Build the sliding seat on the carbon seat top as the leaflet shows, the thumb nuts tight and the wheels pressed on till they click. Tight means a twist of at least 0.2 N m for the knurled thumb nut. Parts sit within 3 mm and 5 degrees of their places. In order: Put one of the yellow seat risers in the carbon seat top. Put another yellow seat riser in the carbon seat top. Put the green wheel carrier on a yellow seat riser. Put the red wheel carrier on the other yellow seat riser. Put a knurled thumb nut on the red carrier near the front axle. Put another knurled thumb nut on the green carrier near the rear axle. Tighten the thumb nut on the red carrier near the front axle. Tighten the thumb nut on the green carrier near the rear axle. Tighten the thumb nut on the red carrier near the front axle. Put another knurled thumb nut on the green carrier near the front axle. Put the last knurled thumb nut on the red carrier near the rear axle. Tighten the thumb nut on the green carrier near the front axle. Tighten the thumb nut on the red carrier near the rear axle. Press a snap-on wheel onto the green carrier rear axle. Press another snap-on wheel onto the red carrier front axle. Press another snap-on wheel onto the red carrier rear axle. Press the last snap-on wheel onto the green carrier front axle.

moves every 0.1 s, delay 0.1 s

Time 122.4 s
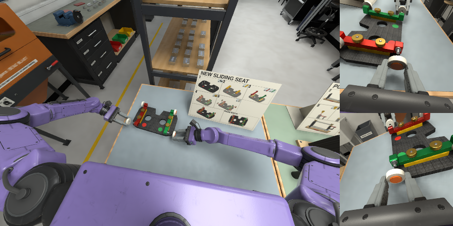C559 R502661305415549519530516594039e614599256 L430661328582550474470500405038e374576282 E509558

R494500501 L505500499
R489500503 L510499497
R487500504 L512499497
R489500505 L511500497499499500500
R492500504 L509500498
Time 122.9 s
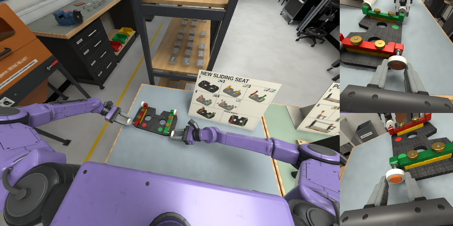C559 R499661305415549519530516594039e613599259 L432661327582550474469500405038e374576282 E509558

R493500503 L508500497
R492500502 L508499497
R491499502 L509499497
R493499502
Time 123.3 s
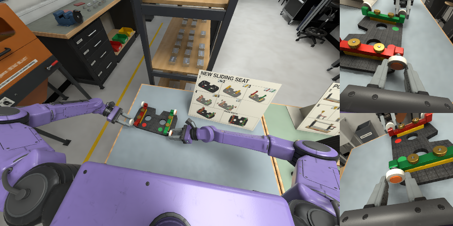C559 R496661307415549519530516594039e610599261 L435661326583550474470499404038e374575282 E509558

R496500501500500499500
hold
L501499500
hold
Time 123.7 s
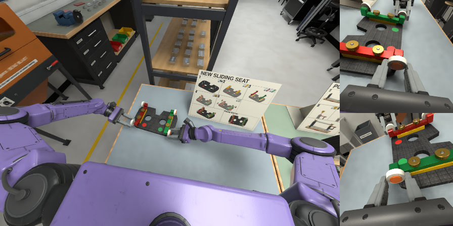C559 R494661307415550519530515594039e609598264 L437661326582550474470499405038e374575282 E509558

hold
R498500501 L503499499
R495500502 L506499498
R494500502 L507499498
R493500502 L507499498
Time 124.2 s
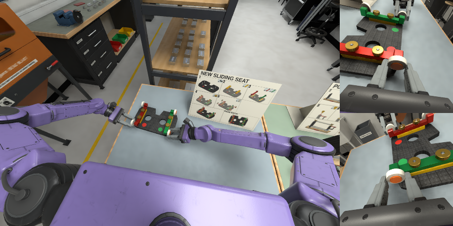C559 R494661307415550519530515594039e609597265 L437661325582550474470499404038e374575282 E509558

R492500503 L509499497
R492500503
L509499497
hold
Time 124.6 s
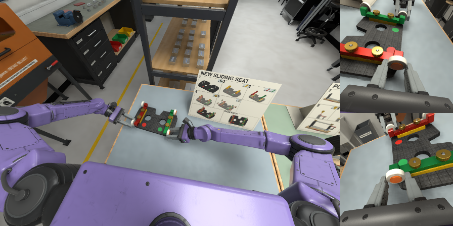C559 R493661307416550519530515594039e608597266 L438661325582551474471499404038e374575282 E509558

hold
R495500502 L506499498
R498500501 L503499499
R500500500 L501499499
R502500500 L499499500500500499500
hold
